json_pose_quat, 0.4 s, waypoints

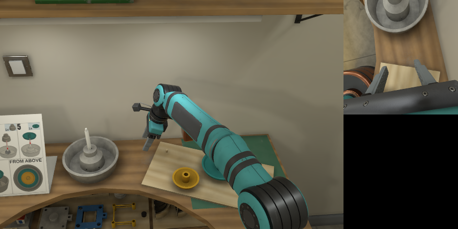R 514 520 145, -14 33 -93, 92 38 0, 61. Camera -332 165 1034, 74 22 -64, 31 -95 3
{"arm": {"position": [0.514, 0.520, 0.145], "rotation": [0.151, -0.546, -0.818, -0.102], "gripper": 0.061}}

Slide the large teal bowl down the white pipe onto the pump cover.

{"arm": {"position": [0.558, 0.356, 0.134], "rotation": [0.070, -0.553, -0.829, -0.046]}}
